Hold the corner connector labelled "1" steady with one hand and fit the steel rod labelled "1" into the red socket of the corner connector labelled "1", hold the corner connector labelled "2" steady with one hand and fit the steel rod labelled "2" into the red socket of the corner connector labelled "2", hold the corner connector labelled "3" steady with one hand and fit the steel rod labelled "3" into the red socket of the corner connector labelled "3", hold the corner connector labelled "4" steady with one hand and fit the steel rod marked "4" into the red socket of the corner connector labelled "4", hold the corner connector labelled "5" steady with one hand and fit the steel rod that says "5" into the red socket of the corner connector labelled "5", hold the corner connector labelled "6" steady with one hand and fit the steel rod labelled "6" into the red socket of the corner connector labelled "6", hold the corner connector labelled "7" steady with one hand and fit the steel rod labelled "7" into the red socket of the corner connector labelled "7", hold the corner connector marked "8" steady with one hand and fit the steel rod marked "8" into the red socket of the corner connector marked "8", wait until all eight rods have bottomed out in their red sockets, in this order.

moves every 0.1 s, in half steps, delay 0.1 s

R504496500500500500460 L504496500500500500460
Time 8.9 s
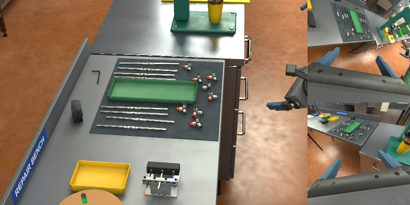C536 R627721713417545467456483588110e778762706 L576701533460557572561458568110e630777437

R493498492500502500460 L494500504500498500460
R479502481498506498460 L479506515498496500460
R455510463498514494460 L454516531494494500460
R434514448497520490464 L431524547490492501460
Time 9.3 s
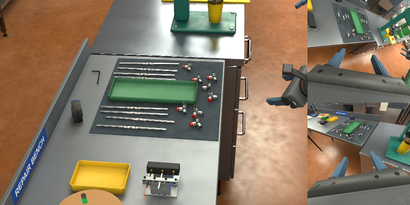C536 R623722710417547471460485590045e774762706 L571703537458558569559460570060e628775437

R420516439495524490500 L417530554490490499461
R413518434495526488500e416500475 L412532558490488499500
R415520433495526488500e410502470 L412532560490488501500
R415520431495526488500 L414530560488488501500
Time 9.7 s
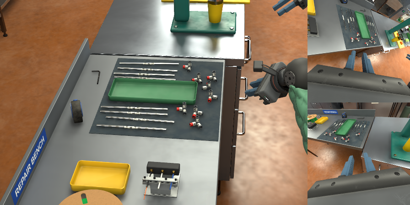C536 R604727697417553484475491596030e759761702 L552710549454564562553464577021e618764436

R420520435495526488500 L416530558488488501500e442426500
R417520431497528488500 L412530560490488501500e440418504
R417522433497528488500 L412532560490488501500e438414508
R417524433495526490500 L414534558490488501500e437408514
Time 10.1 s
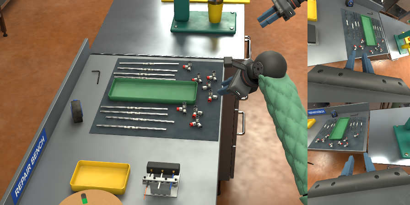C536 R587732683420560498493495600030e741760695 L534718561450569552547471583021e607749437

R415524433495526490500 L414534558490488503500
R420524435495526488500 L414532558490488501500
R424524435497526488500 L418530558490488501500
R430524440497524490500 L425528553490490501500
